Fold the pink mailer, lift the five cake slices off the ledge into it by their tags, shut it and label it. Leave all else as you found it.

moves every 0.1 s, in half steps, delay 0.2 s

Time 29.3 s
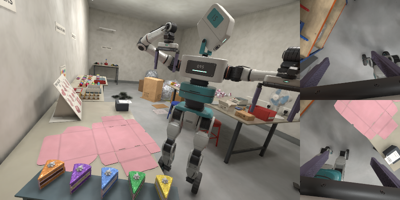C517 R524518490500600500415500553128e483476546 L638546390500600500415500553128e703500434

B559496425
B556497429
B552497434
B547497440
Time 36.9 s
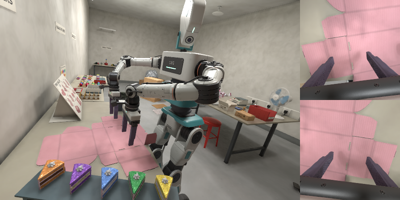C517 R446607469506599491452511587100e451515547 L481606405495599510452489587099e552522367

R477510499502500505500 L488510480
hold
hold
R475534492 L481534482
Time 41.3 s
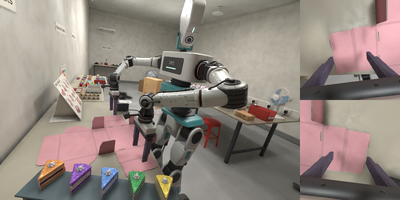C517 R442611497503600495452506588100e455514567 L503611386497600505452494588100e572521360

hold
R496536505 L503536493
R494570510 L505568487
R494566509 L506564491
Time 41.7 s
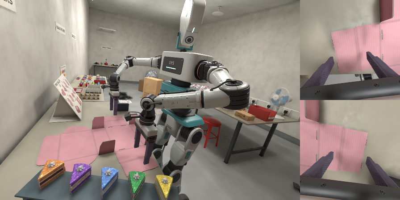C517 R442612497502600495452505588100e455514568 L503612386497600505452494588100e573521360

R499538502 L500538500
R505518493501500503500 L497518507497500501500
R507508488503500503500 L493508512496500499500
R505510487502500501500 L494510510496500499500
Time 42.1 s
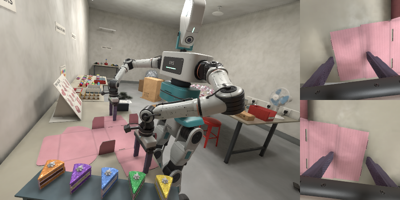C517 R441624499502600496452505588100e455520566 L504624384498600505452495588100e572526361

R503514493502500501488 L495514507496500499488
R501516496 L496516505
R501518496
L498518506
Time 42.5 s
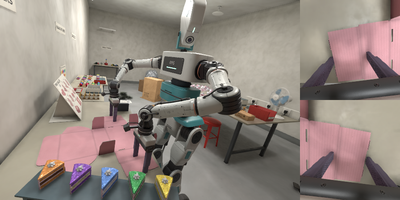C517 R442624497501600498452502588099e454521563 L504624385499600501452498588099e569527362

hold
hold
hold
L496518509499502497506
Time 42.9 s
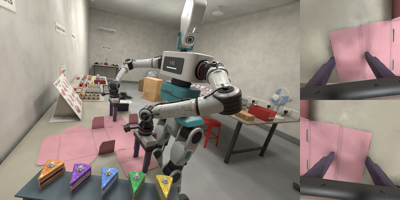C517 R442624497501600497452503588093e455521563 L504624385498600502451498587092e570527362

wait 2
R503514499511500504490 L497514507491502494490
R502510501520500510500e488496454 L498508506483502489500
R502508501525500512500 L497508507478502485493
R502504501530500516500 L497504507472502483491
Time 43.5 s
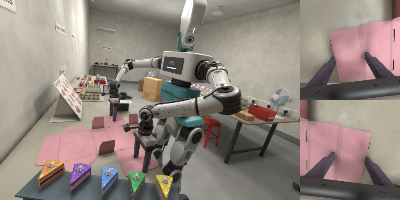C517 R442624497500600500452500588092e454521562 L504624384500600499451500587087e569527362

R503502499534500518500 L496502509469502481500e427502527
R505500493536500518490 L495500513467502481493e420504535
R505498493536500518500 L492498514467502481500e419508543
R510496485534498518496 L491496518469502481495
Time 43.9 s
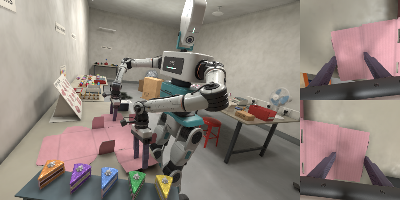C517 R441621498489597519454477586086e451519550 L504621384511597480452523585083e557526366

R511494483534498518500 L490494520469502481500
R511496483531498514500 L489496522472502483500
R510500485517498507500 L490500520485502490500
hold
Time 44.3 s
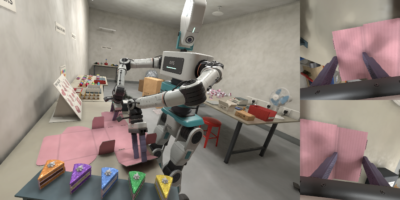C517 R442618497475585545460448575076e452520530 L504618385525585454458552574076e541528376

R508508490497498497500
hold
R507508492495498496527 L495506513507502503528
R503498497 L496498509
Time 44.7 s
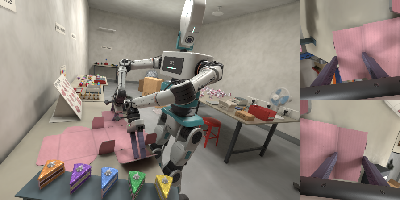C517 R442617497471580553462439570076e454522523 L503617386529579446461561569075e536529380

R499490502493498495500 L499490504507502503500
R499490504495500496500 L499490502507500503500
R499498504493500495500 L501498498509500506500
R496518509467500481500 L506518491534500518500
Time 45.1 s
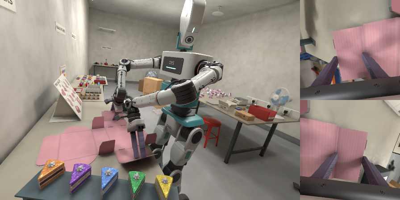C517 R442616497472581551461442571082e453521526 L503616386528581448461559571074e537528379

R492534514438500465497e489482659 L510532487562500533497
R497540507426500458500e509494675 L507540494575500540500e655490423
R503536497430500460500 L499536504570500540500e635498452
R504522489456502476500 L490522509544498526500
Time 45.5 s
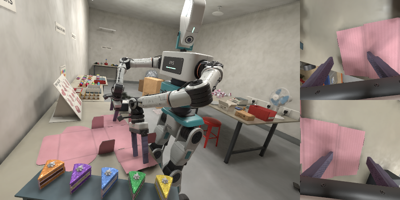C517 R441619499484594529454467583103e451518545 L504619384516594471455533583103e553526368

R507506483485502494491 L489506513
R508484484 L490484513
R508464486500500500460 L492464514
R511450478500500500460 L488450525500502500460
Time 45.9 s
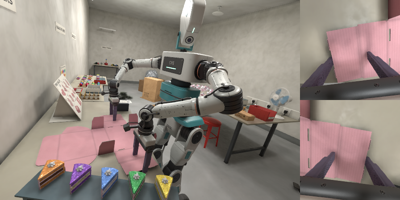C517 R442624497503600496452505588091e455520564 L503623386498600505452495587104e570526362

R521452463500498500460 L481452538500502500460
R529488449500498500463 L473490554502502501460
R520526465504500501460 L481530538498500499460
R512524481502500501460 L490524520498500499460
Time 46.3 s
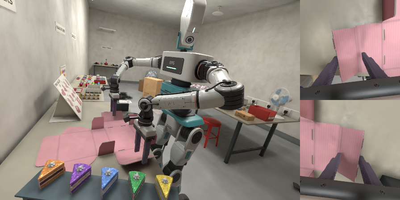C517 R443613495501600498452502588052e454516564 L502613388499600501452498588061e569522361

R507510492500500500479 L497508507500500500460
L500502500500500500460
L500502500500500500477
hold
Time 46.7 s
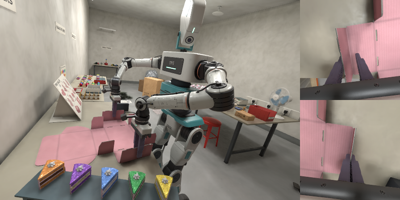C517 R445616490500600500452500588002e453518558 L499617393500600500452500588023e564525363

hold
hold
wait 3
R502510501 L499504502
R502514501 L499508502
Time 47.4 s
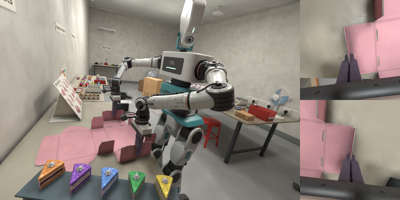C517 R445616490500600500452500588002e453518558 L499617393500600500452500588002e564525363

R502514501 L499508502
hold
R502514501
hold
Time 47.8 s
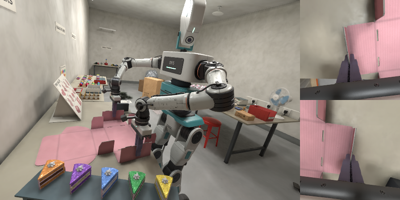C517 R445616490500600500452500588002e453518558 L499618393500600500452500588002e564525363

hold
R506482496498500499500e500486506 L494472509504500501500
R509450488495500496500e499472508 L491440518507500503500
R515428474491500494500 L484426530509500504500
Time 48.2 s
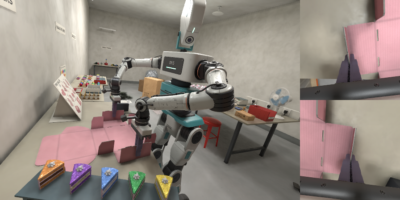C517 R445616490500600500452500588002e453518558 L499617393500600500452500588002e564525363

R524430460490500494500 L477434543509500506500
R531440448490500494500 L470446555510500506500e480480503
R536454437490500494500 L464458563510500506500
R541472428488500493500 L462474569512500507500
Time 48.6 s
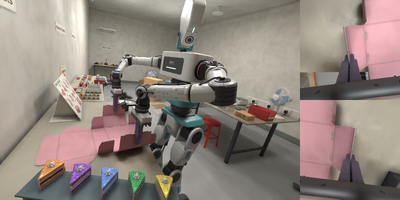C517 R448602486502600497452504588002e452512559 L496602398498600504452496588002e564521362

R543490422486500492500 L461490573510500506500
R543510422488500493500e494510455 L461508573510500506500
R537526433491500494518 L464518565509500506518
R520524465495500496500 L480516535506500502500
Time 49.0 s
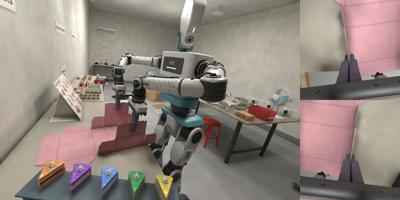C517 R456594471506599490452512587002e451510552 L488596413494599510452488587002e556519365

R504514495498500499522 L494508509504500501522
R494504510 L503500493
R492498516502500501525 L508490486500500500525
R489482522 L515470474498500499500
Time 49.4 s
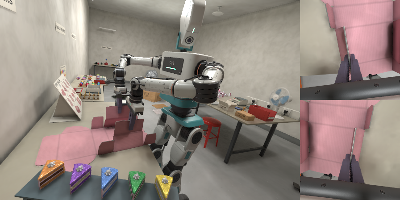C517 R460596464508599486453516587014e450512546 L485598419492599514453484587016e551521368

R485472528502500501506 L520448465496500499511
R485462528504500501500 L521424463495500496500e526454482
R486452525506500502507 L520416471495504496508e518450488
R485444522 L516440498493528497500
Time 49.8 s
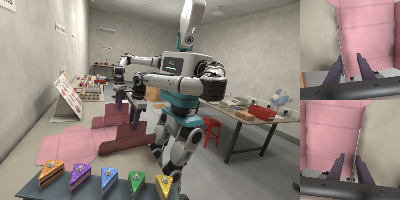C517 R457592469507599487453515587034e451510551 L488590413493599512452486587041e556518365

R485444518503500503504 L512474524491554501507
R474462505503500508500 L506500545491572501500
R464482488503500510500 L505514553491580501508
R451504470501500513500e495494468 L505520558490582503500
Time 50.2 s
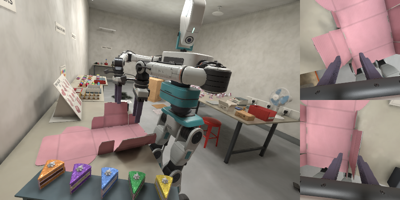C517 R454580473504599489452511587045e452504555 L492579414496600508478492597056e556511364

R442518460498500516500e495496457 L505518560490582503507
R441526458498502516500 L503518559490582503500
R439526457498502516504 L503518557492584503507e456502530
R442524456497500518500 L508524557493584502500e458500531
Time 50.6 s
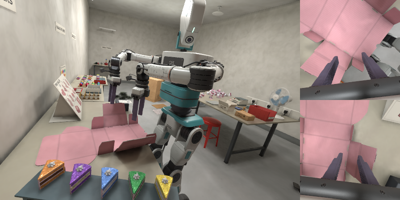C517 R443582467494599490452506587045e451502549 L493583427498600502540499592071e546512369

R443526458497500518500 L512534556492578503511e463508529
R453534467499500514500 L522554554495552502500e470526527
R463538473498500510500 L534574550497522501510e478538524
R475546482 L545592545500506500500
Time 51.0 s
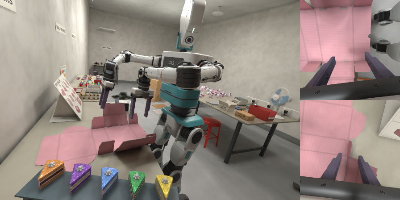C517 R430588458482598489452501588049e450505539 L495589439495600498585505553089e537513376

R485550490 L546594542
R493532497 L530560527
R498510499499500502500 L512520509
hold
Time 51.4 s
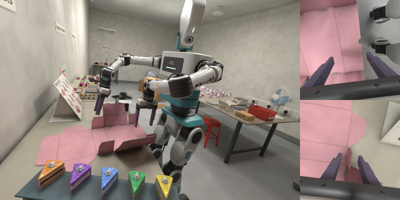C517 R425597454480597489452500588049e451510534 L504608449496600497588505548099e533524381

hold
hold
hold
R493526495500500500497 L497540497500502500500
R486552492500502500495 L495578496
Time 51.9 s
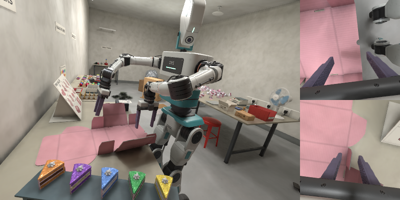C517 R425598454479597488452500588049e451511533 L505609449495600497587505548099e533526382

R482562491 L499576497
R485556490500500500460 L499550497
R493534491500500500460 L493524497503500499500
R502510490499500502476 L488508493
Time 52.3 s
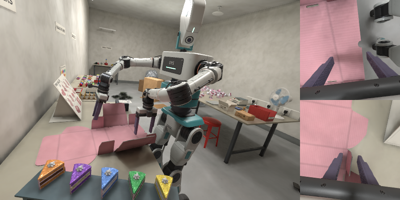C517 R422607453479597489452500588044e451516530 L504621448496600497588505548099e534532384

R502500494 L491508494500500500500
L496514499499500502488
L500516500499500502500
L500516500
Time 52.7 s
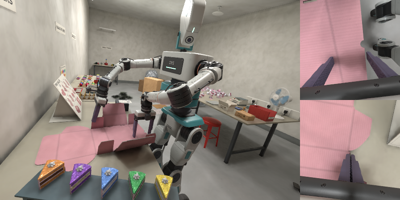C517 R422611451478597489453499588002e452519527 L502625448496600498588504548099e534534384

L500516500
hold
hold
hold
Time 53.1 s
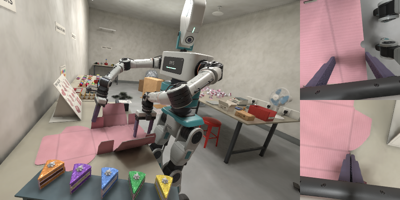C517 R422611451478597489452499588001e452519527 L502625448493600496588508548090e534534384

hold
R501502498499500497500 L500512500507500488495
L502508501512500481500
L502506501513500477500
L502506501514500475500
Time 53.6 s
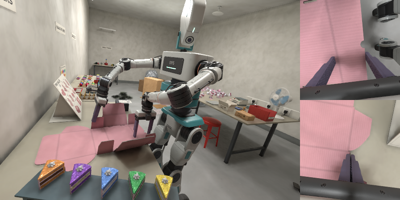C517 R422611451478597489453499588001e452519527 L502625448495600498588505548090e534534384

L502504501515500472500
L502502501517500468500
L500500500518500466490e488504515
L500498500520500465500
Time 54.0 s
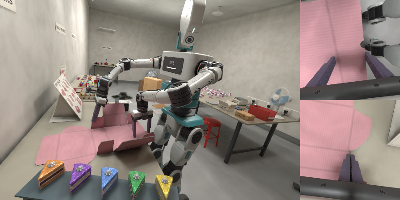C517 R422611451478597489453499588001e452519527 L502623448511599506587488547089e534533384

L494496498520498465500
L493492495520500465496
R504502500 L491492494518500466500
L493494497516498470500
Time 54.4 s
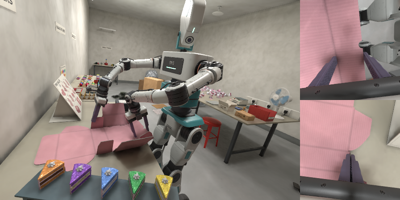C517 R421611451478597489453499588001e452519527 L502620447534593518582462544080e531534387

L494498498511498483500
L498502499
hold
L498504499501500498500
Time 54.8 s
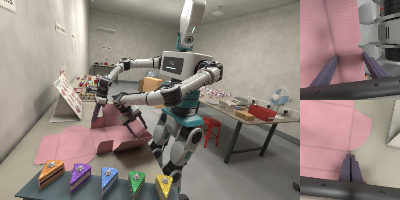C517 R421611451478597489453499588001e452519527 L501617447551581528572442538077e528537394

hold
hold
L504494501499500502528
L509484506
